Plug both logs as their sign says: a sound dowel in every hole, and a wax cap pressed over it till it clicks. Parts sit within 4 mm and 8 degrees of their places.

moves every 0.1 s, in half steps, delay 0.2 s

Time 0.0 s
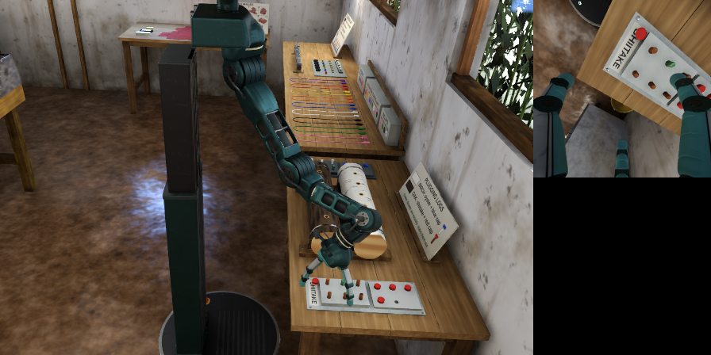C531 R554737498500600500600500503148t500416653i573542653m427542653e526669545

hold
B500500498
B500500493
B500500486
B500500479
B500500472
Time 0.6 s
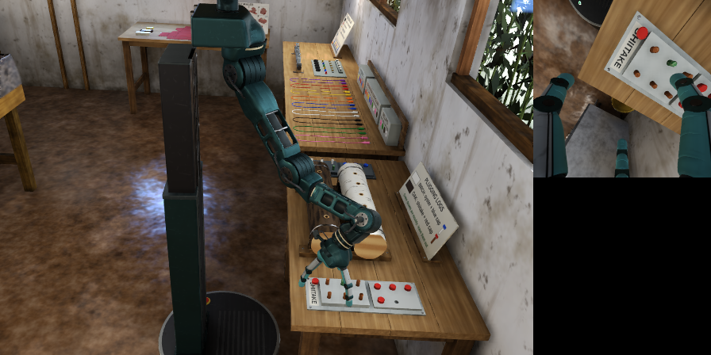C531 R553737497500600500600500502148t500416653i573542653m427542653e526669545

R498500498 B500500465
B500500458
B500500453
B500500447
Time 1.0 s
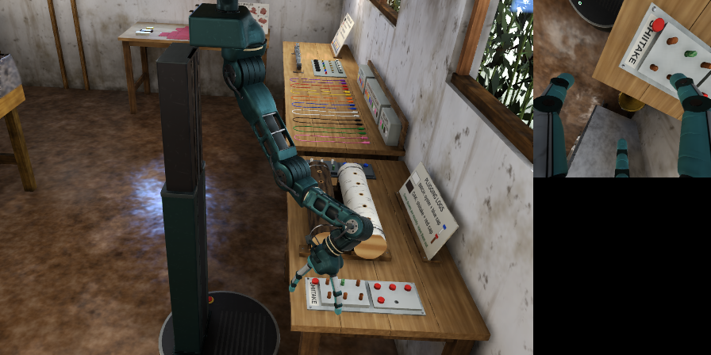C531 R545737489500600500600500493148t500416653i573542653m427542653e522669540

B500500442
B500500437
R498500500 B500500432
B500500429
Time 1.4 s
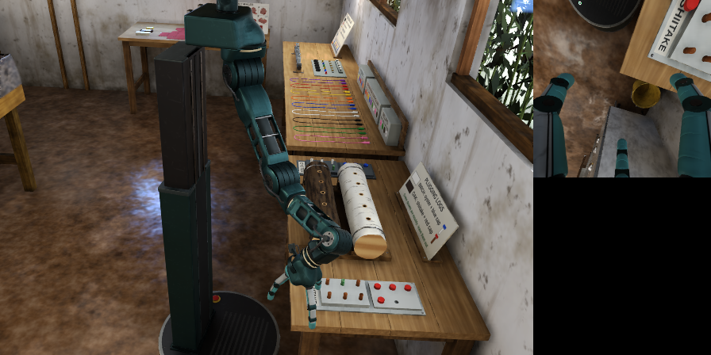C531 R527737477500600500597500477148t500416653i573542653m427542653e514669531

B500500425
B500500422
B500500419
B500500417
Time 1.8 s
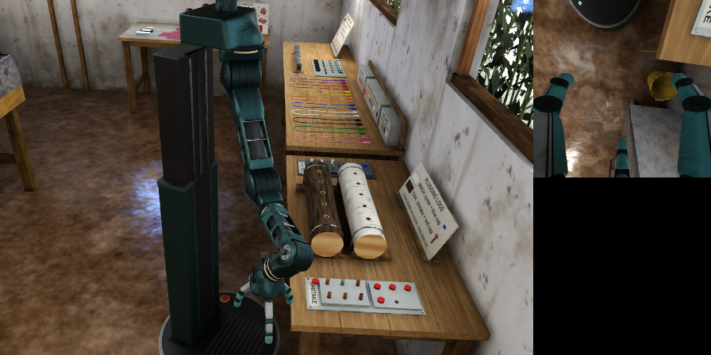C531 R502737466500600500590500457148t500416653i573542653m427542653e501669522

B500500415
B500500414
B500500414
B500500414
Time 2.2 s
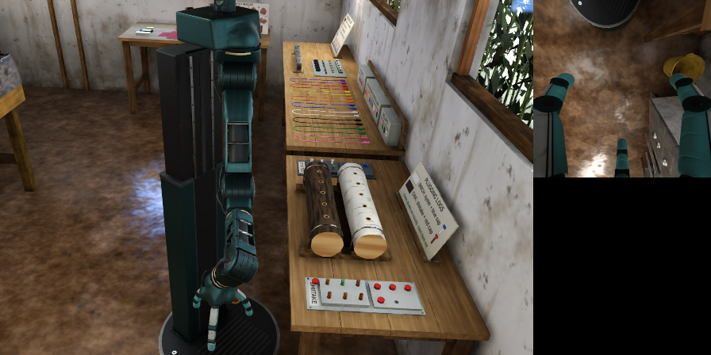C531 R471737460500600500576500436148t500416653i573542653m427542653e484669515

B500500415
B500500417
B500500419
B500500422
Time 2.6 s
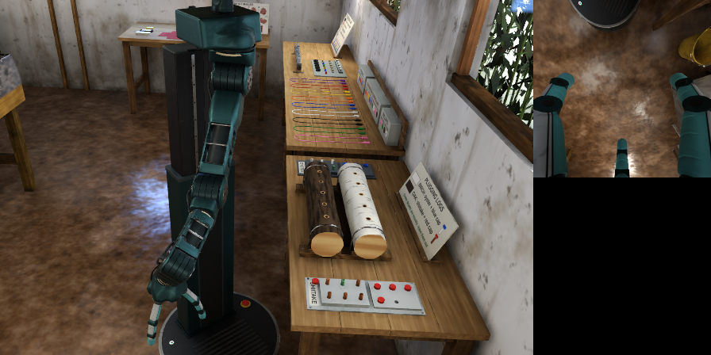C531 R438737463500600500558500418148t500416653i573542653m427542653e465669512

B500500424
B500500428
B500500433
B500500438
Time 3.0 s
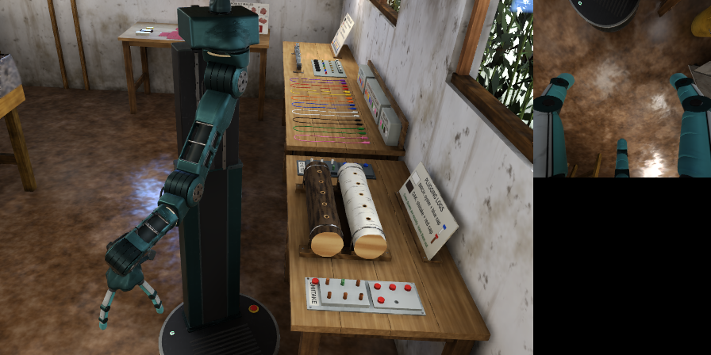C531 R410737472500600500537500407148t500416653i573542653m427542653e447669514

B500500443
B500500448
B500500454
B500500459
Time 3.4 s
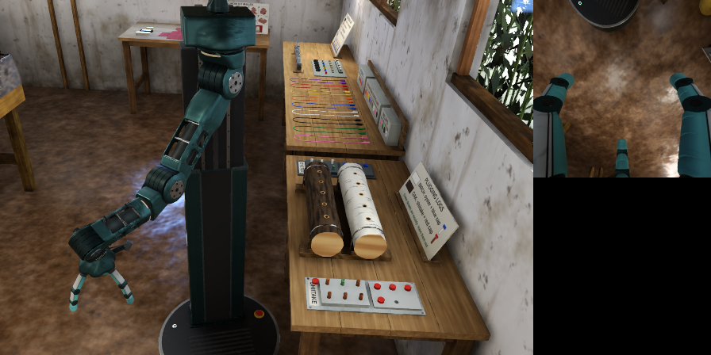C531 R390737484500600500520500402148t500416653i573542653m427542653e433669518

R502500498 B500500466
B500500473
B500500480
B500500487
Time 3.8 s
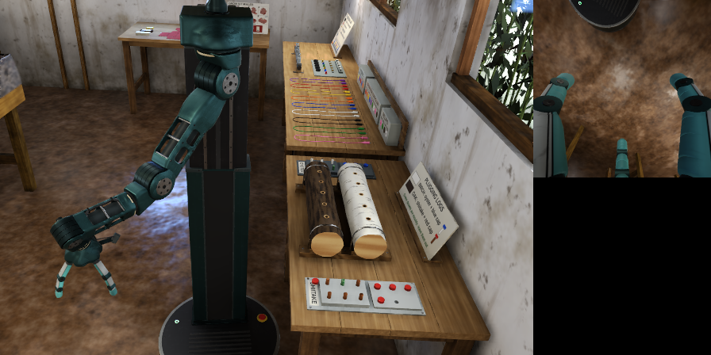C531 R378737493500600500508500400148t500416653i573542653m427542653e425669523

B500500493
hold
hold
hold
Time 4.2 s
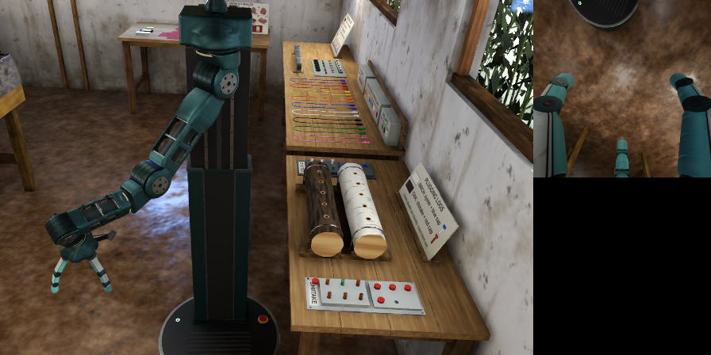C531 R375737496500600500505500400148t500416653i573542653m427542653e422669524

B506500501
B519500502
B535500503
B547500505
B552500506
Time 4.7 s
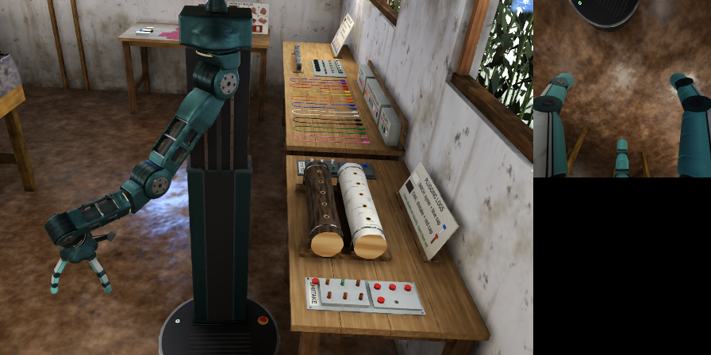C531 R375737493500600499505499400148t500416653i573542653m427542653e422669521

B550500505
B542500504
B529500503
hold
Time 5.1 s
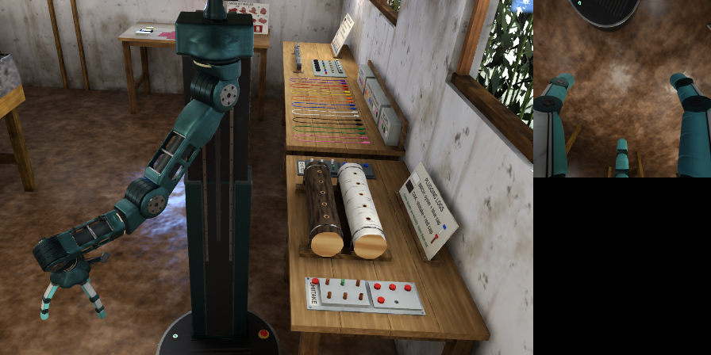C531 R378738469500600500506500400148t500416653i573542653m427542653e424669500

hold
hold
hold
hold
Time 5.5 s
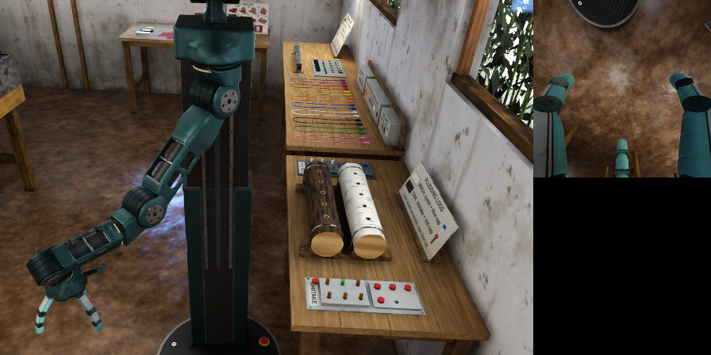C531 R379737462500600500507500400148t500416653i573542653m427542653e425669492

hold
hold
hold
hold
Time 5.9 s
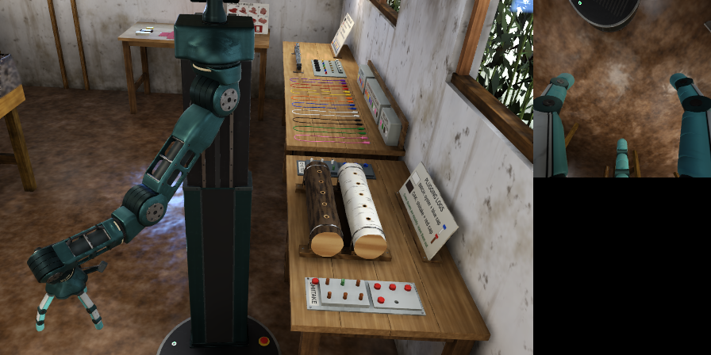C531 R379737462500600500507500400148t500416653i573542653m427542653e425669492

hold
hold
B500500505
B500500512
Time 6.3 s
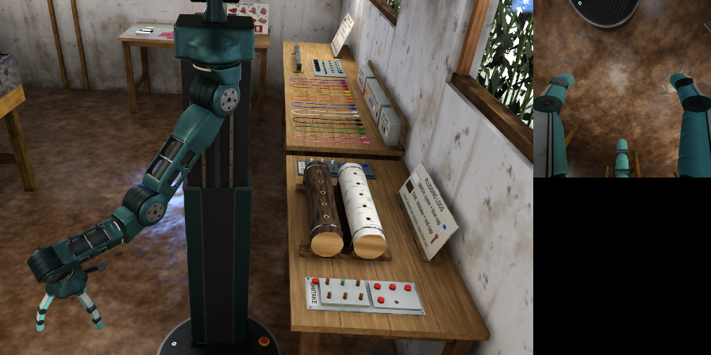C531 R379737463500600500507500400148t500416653i573542653m427542653e425669492

B500500522
R502500500 B500500531
B500500540
B500500547
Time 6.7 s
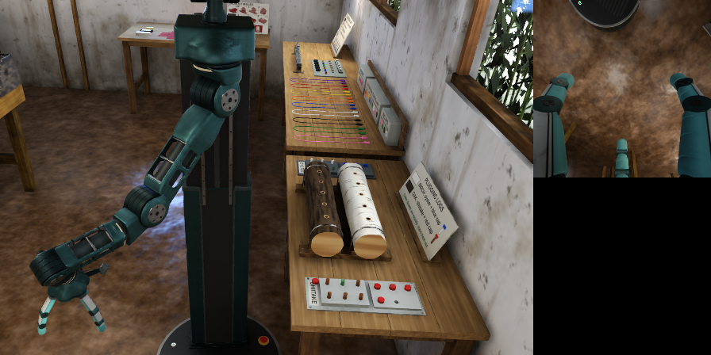C531 R382737460500600500510500400148t500416653i573542653m427542653e427669491

R502500498 B500500554
B500500560
B500500566
B500500571
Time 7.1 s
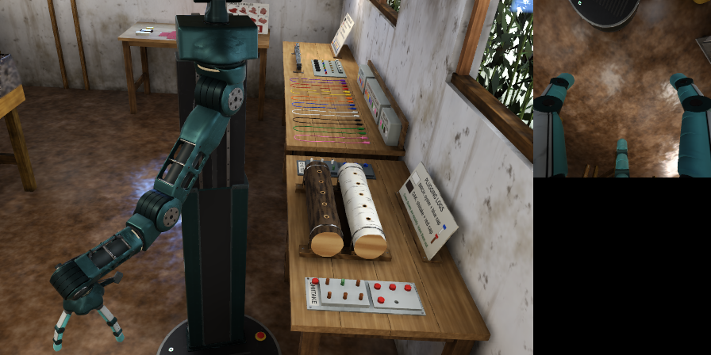C531 R396737449500600500523500403148t500416653i573542653m427542653e436669486

R502498500 B500500576
B500500580
B500500582
B500500583
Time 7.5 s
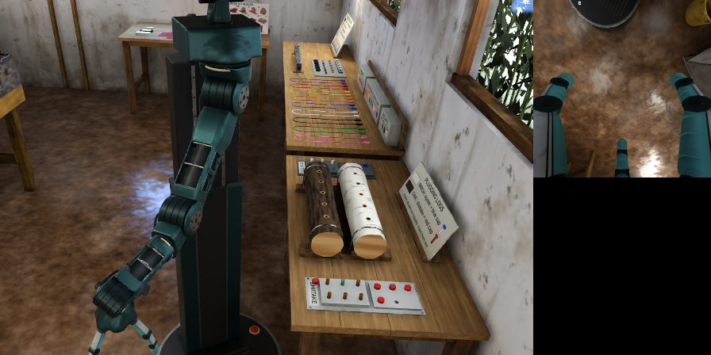C531 R420737437500600500543500410148t500416653i573542653m427542653e452669482

B500500583
B500500583
B500500581
B500500578
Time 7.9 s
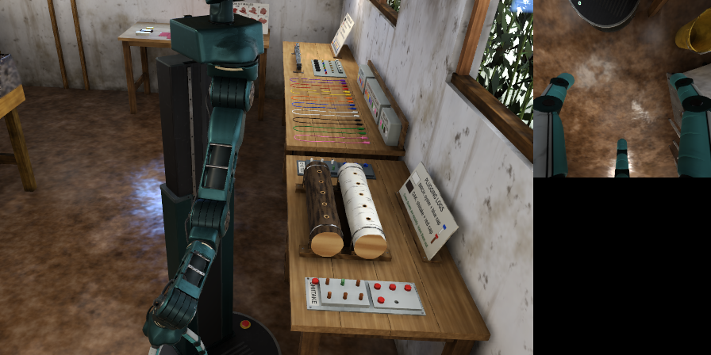C531 R451737430500600500564500423148t500416653i573542653m427542653e470669481

B500500574
B500500571
B500500565
B500500560
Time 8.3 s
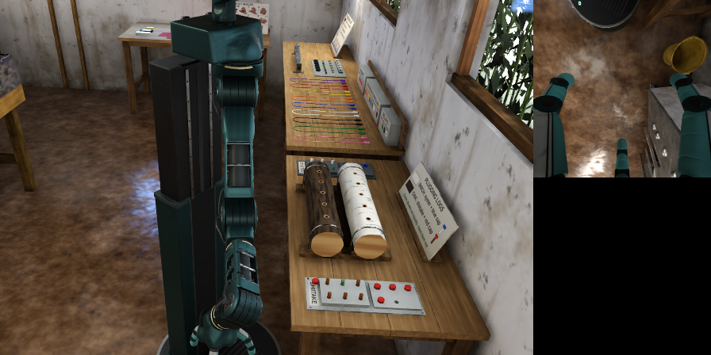C531 R481737430500600500580500440148t500416653i573542653m427542653e488669484

R498500500 B500500552
B500500545
B500500537
B500500529
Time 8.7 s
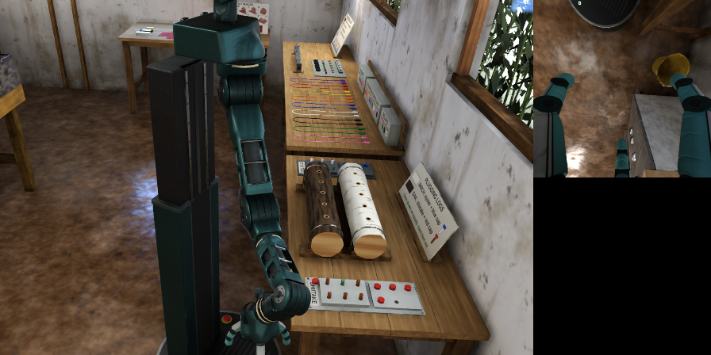C531 R503737435500600500590500456148t500416653i573542653m427542653e501669489

B500500520
R498500500 B500500511
hold
hold
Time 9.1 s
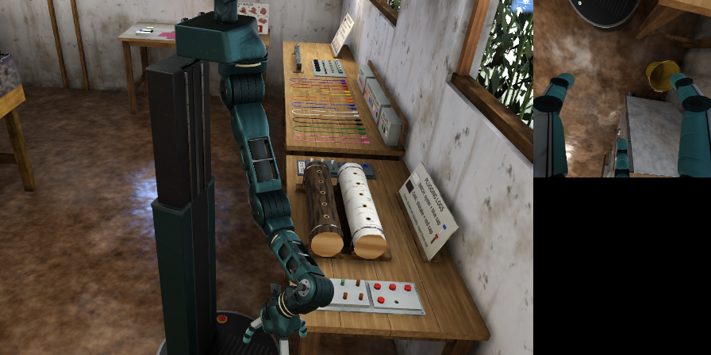C531 R514737439500600500593500464148t500416653i573542653m427542653e506669493

hold
B500500500
hold
hold
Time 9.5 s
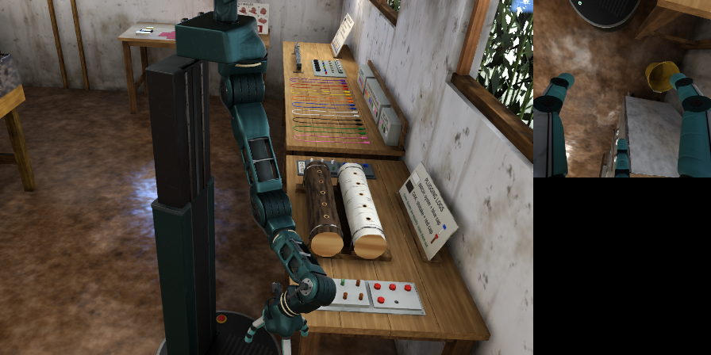C531 R515737439500600500594500465148t500416653i573542653m427542653e507669493

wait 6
R506500502500496498500t500505500i496498500m504498500
R514500504500492498500t500510500i491495500m509495500
R528502511500484494500t500511500i490494500m510494500
R542502517502478492500t500509500i491495500m509495500
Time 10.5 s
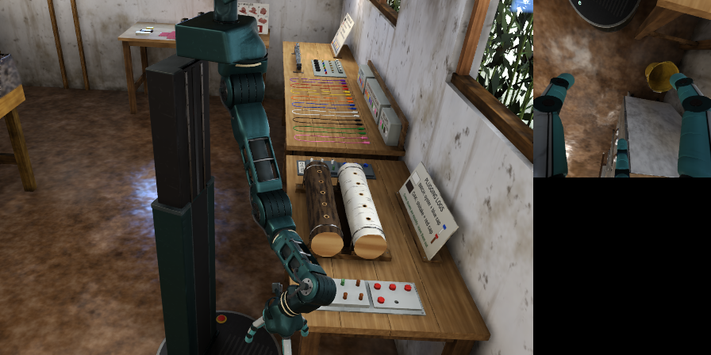C531 R515737439501600500594500466148t500417653i572541653m428541653e507670493

R551504525502472490500t500507500i491495500m509495500
R557504529502466488500t500505500i491495500m509495500
R557502531502464488500t500505500i491495500m509495500
R555500533502464490500t500506500i491495500m509495500
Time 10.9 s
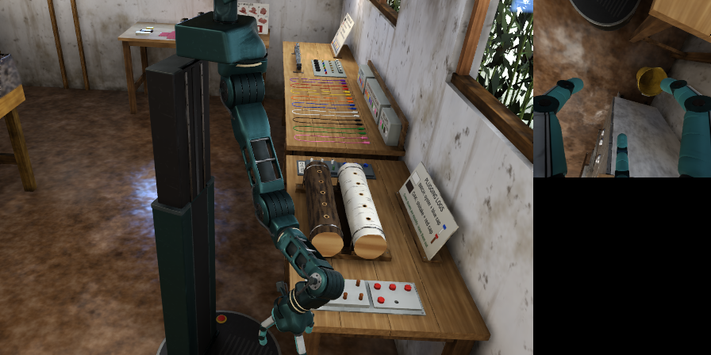C531 R523738443506600502598495481122t500430653i560534653m440534653e509672497

R551500535502466490500t500508500i490495500m510495500
R549500537502464490500t500508500i490494500m510494500
R547500539502464490500t500508500i490494500m510494500
R545498541502464492500t500508500i490494495m510494495
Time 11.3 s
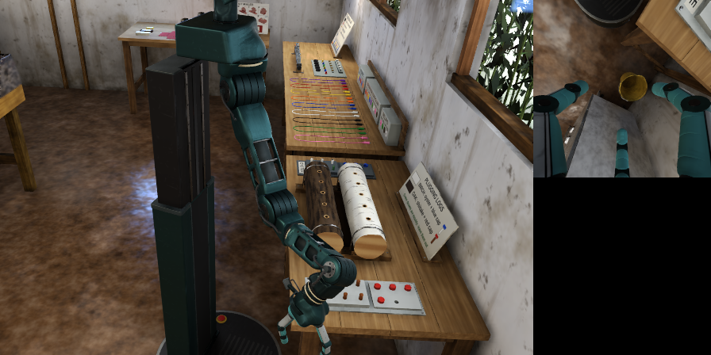C531 R535738450512599506599487507100t500438653i548528653m451528653e511676504

R541498541502464492500t500508500i490494490m510494490
R539496543502464492500t500508500i490494486m510494486
R537496545502464492500t500511495i490494488m510494488
R535496545500464494500t500512491i490495493m510494493
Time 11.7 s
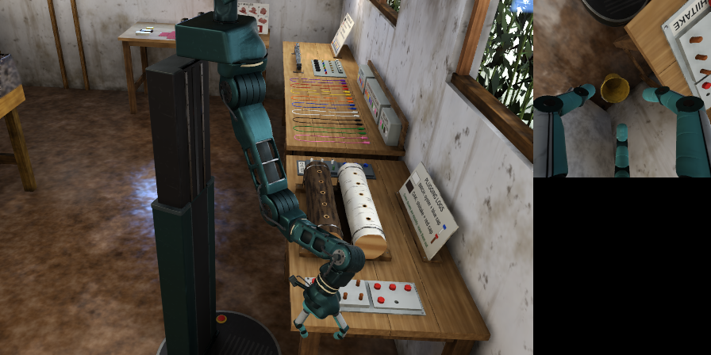C531 R545738459516598512592481533072t500448653i535520648m465520648e513680511

R531494545500464494500t500512487i491495497m509495497
R527494547500464494500t500512488i495497499m505497499
R527492547500464494500t500510493i495497500m505497500
R525492547500464496500t500508497
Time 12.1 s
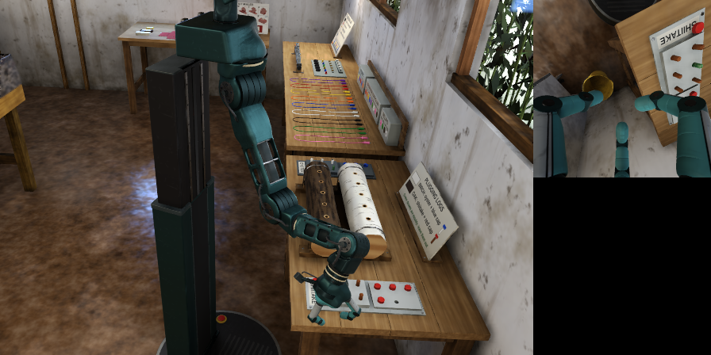C531 R552737469517597517579477557044t500463644i523513637m477513637e513683518

R521492545500464496500t500506499m502499500
R519494546498464496500t500505500
R517492546498464496500t500504500
R515490546498464496500t500504499i498499499m502499499
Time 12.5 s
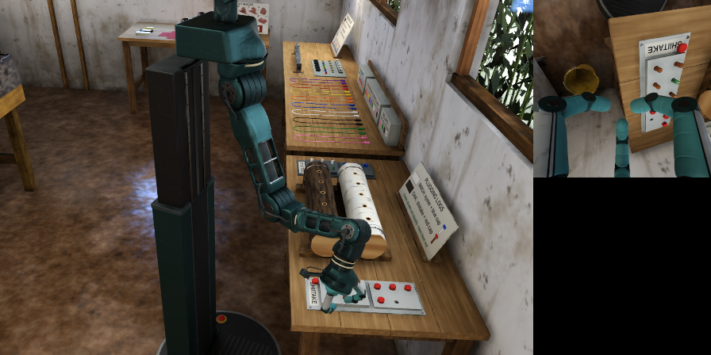C531 R557735479515597521560475576029t500474637i519511637m481511637e511686524

R511490544498464498500t500505497i494497496m506497496
R509490544496462498500t500501500i501500500m499500500
R507490544496462498500i502501501m498501501
R507488544496464496500
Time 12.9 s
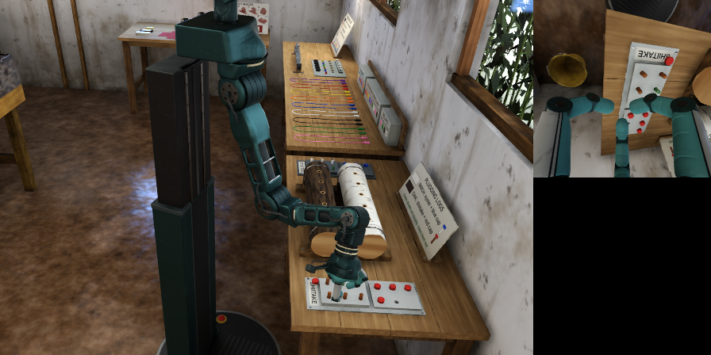C531 R560733489511597522537475590023t500479636i516509635m483510635e509688530

R505488542496464496500
R503488542496464498500
R501486540494464500500
R499486540494464498500
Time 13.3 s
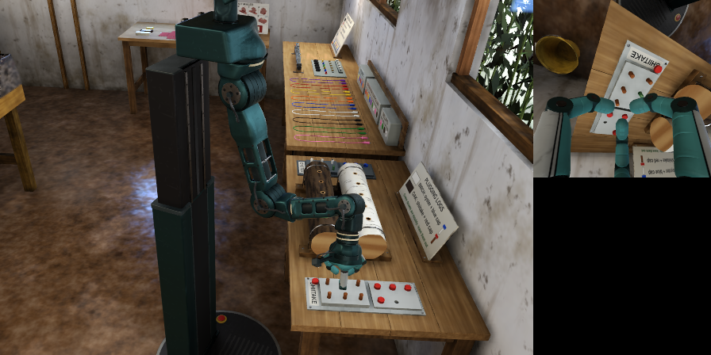C531 R561731499507597521510478597025t500479637i518510636m482511636e506691536

R497486538494464498500
R495486538494464498500
R495484536492464498500
R495482536492464498500
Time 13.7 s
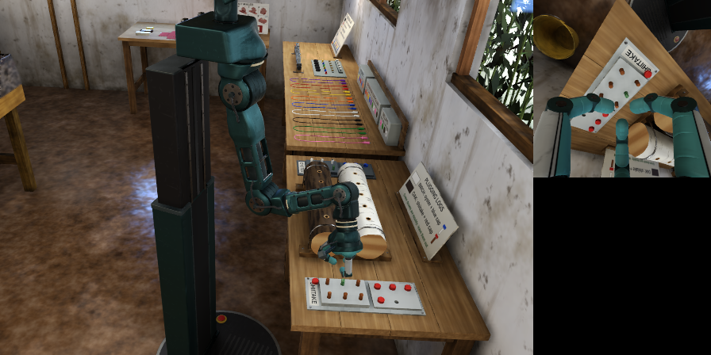C531 R561728507502598518483483597025t500479637i518510636m482511636e502692541

R493482534492466500500
R493482532490466498500
R491482532490464498500
R491480530490466498500
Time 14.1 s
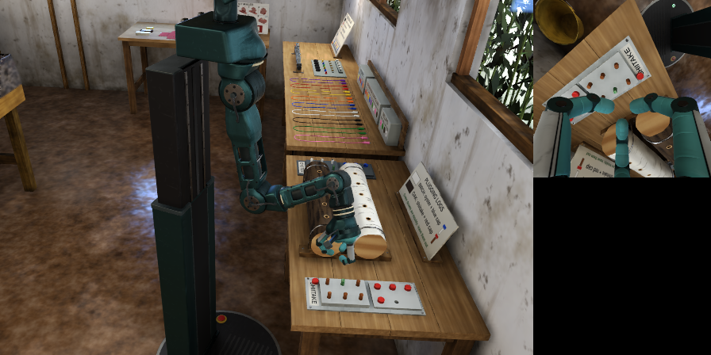C531 R560724515499599512458489590025t500479637i518510636m482511636e497693544

R491482526490470498500
R491484522492474498500
R494488514494482498500
R496492508496488500500
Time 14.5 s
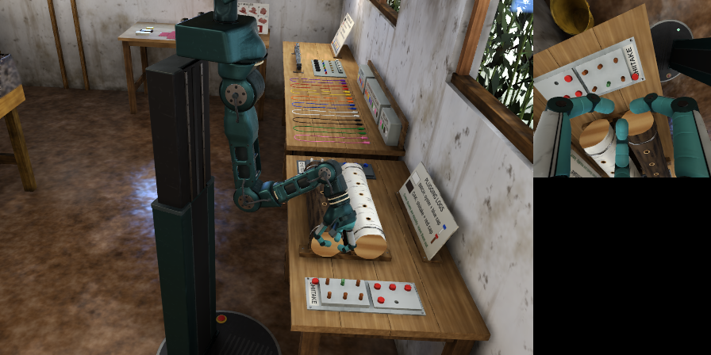C531 R558720521499600503436497577025t500479637i518510636m482511636e491694547

hold
R500500502
hold
hold
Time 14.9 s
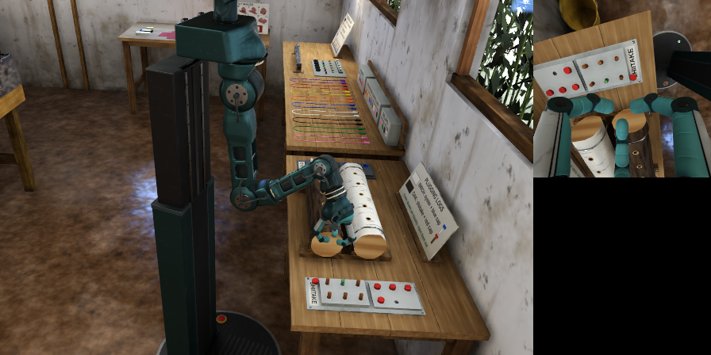C531 R557718523500600500429500570025t500479637i518510636m482511636e489694548

R500502500
R500510500e500510500
R500526500e500526500
R500538500e500538500
R500540500e500542500
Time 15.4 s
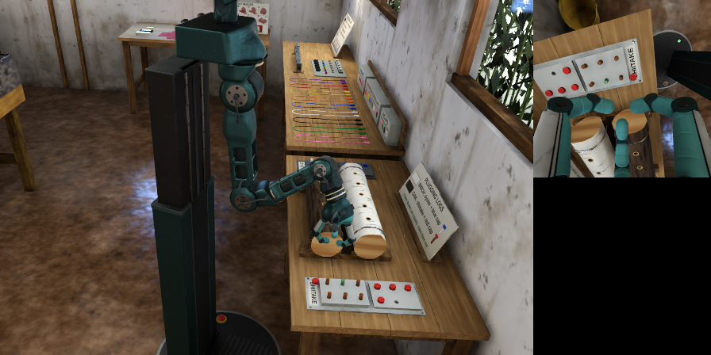C531 R557720523500600500429500570025t500479637i518510636m482511636e489695548

R500532500e500536500
R500518500e502522500
hold
hold
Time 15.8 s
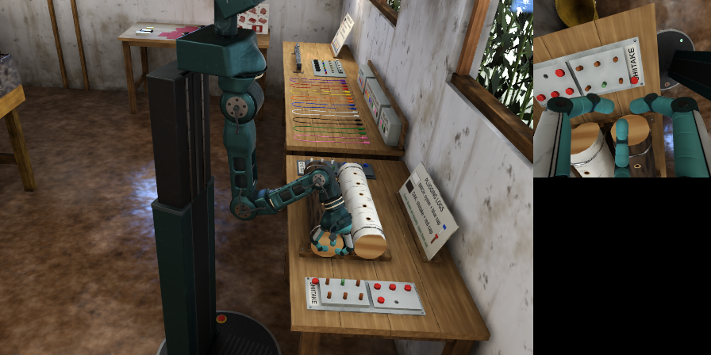C531 R557727523500600500429500571025t500479637i518510636m482511636e489703548

R500518500
R500538500
R502560500
R502578498
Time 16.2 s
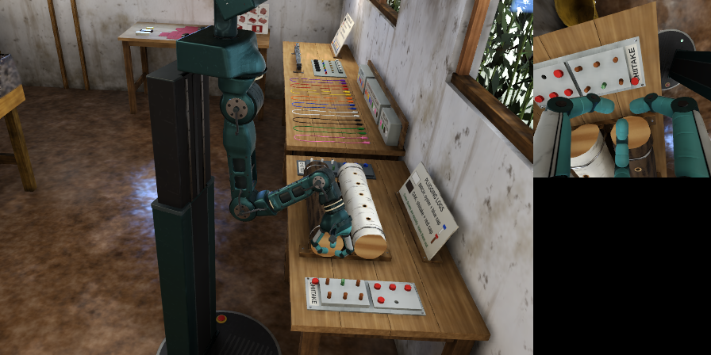C531 R557730523499600500429500571025t500479637i518510636m482511636e489704548

R500586500
R500580500
R502562500
R500542500
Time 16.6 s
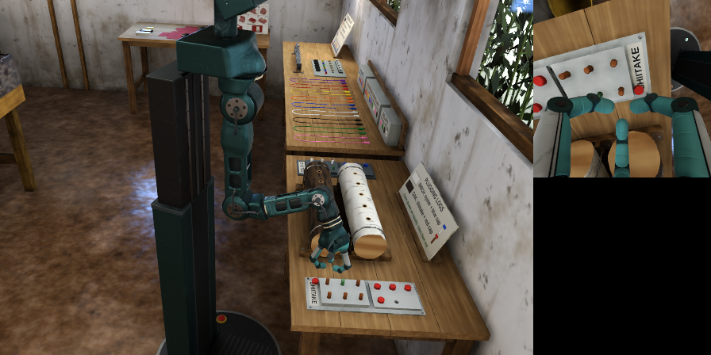C531 R557746523499600500429499570025t500479637i518510636m482511636e483704549

R500522500
hold
hold
hold
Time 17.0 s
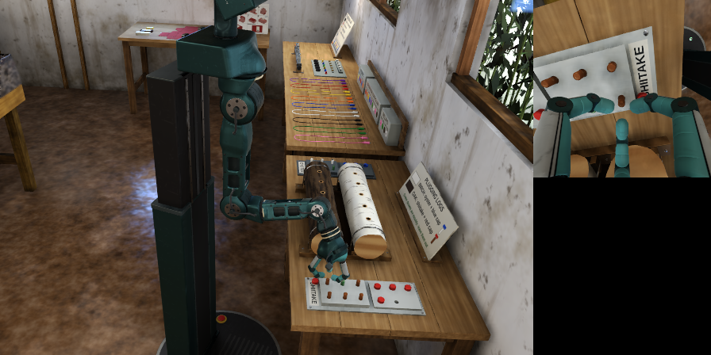C531 R557754523499600500429499571025t500479637i518510636m482511636e481704550

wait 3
R500508500
R500518502
R500528502
R502532500
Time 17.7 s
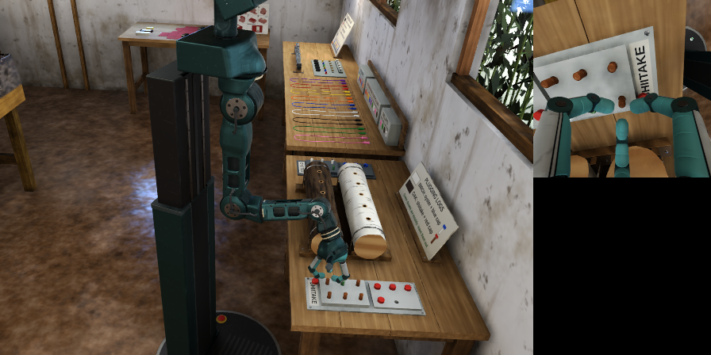C531 R557755523500600500429500570025t500479637i518510636m482511636e481704550

R500526500
R500518500
hold
hold
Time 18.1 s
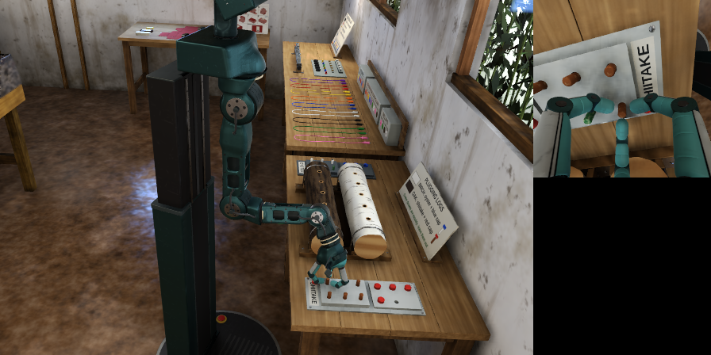C531 R557761523499600500429500570025t500479637i518510636m482511636e481704550

R500500500
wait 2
Rt500505500i496498500m504498500
hold
Rt500505500i496498500m504498500
Rt500504500i496497500m504498500
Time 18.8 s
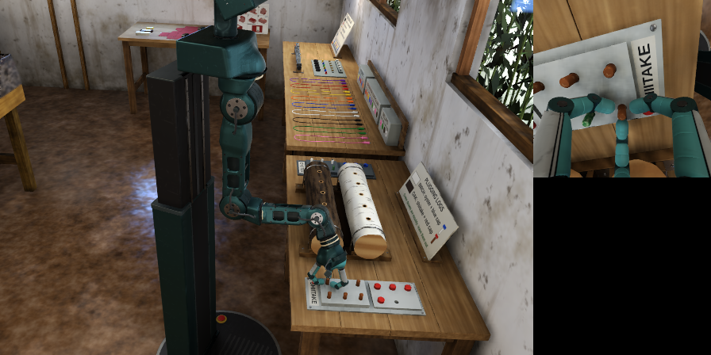C531 R557762523500600500429500571022t500481637i517510636m483510636e481704550

Rt500504500i496498500m504498500
Rt500504500i496497500m504498500
Rt500504500i496497500m504498500
Rt500500499i499499499m501500499
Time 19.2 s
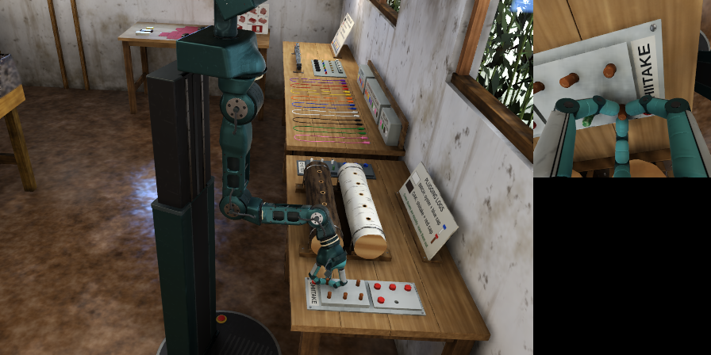C531 R557762523500600500429500571011t500487637i512507637m488507636e481704550

Rt500502498i496498497m504498497
Rt500504496i493496494m507496494
Rt500506496i492495494m508495494
hold
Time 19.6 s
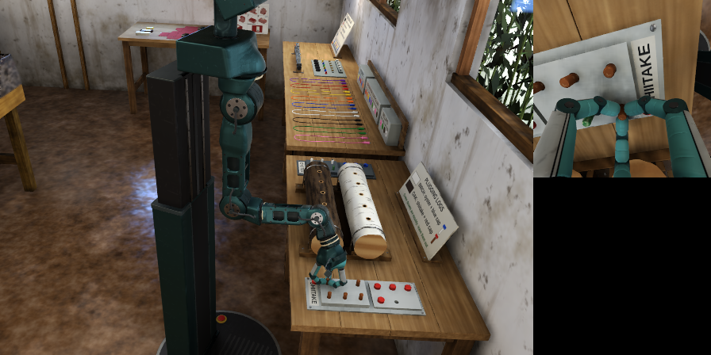C531 R557762523500600500429500571009t500488636i511506636m489507636e481704550

R500490500
R500470500
R500444500
R500420502
